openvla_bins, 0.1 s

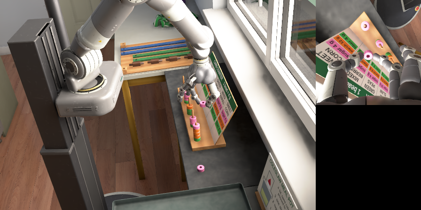R 184 -17 1615, 11 82 56, -78 -27 56, 23, tips 0 -25 175, 30 96 176, 0 22 177, -30 94 176. Camera 1083, -11 -82 -56

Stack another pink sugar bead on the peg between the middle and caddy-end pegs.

123 119 144 129 130 130 15 128 128 128 128 128 128 128 128 128 128 128 128
